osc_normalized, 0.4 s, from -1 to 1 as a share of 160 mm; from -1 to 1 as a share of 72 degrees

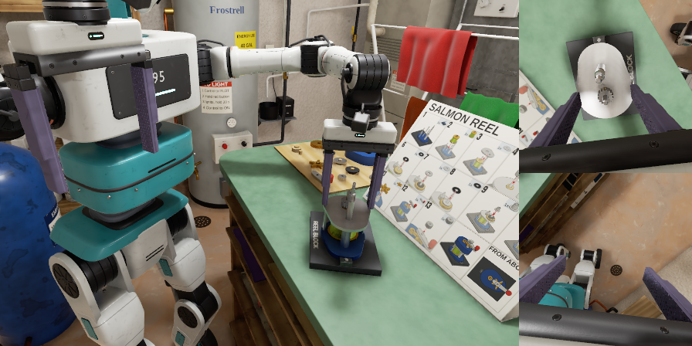R 297 -226 290, 0 0 -100, 0 -100 0, 128. L 517 148 111, 0 0 -100, -92 -40 0, 82. Base. Camera 670 -462 476, -46 76 -45, 85 52 1

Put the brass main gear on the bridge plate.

[0.000, 0.000, 0.000, 0.000, 0.000, 0.000, -1.00, 0.001, 0.001, 0.184, 0.000, 0.000, 0.000, -0.28, 0.000, 0.000, 0.000]
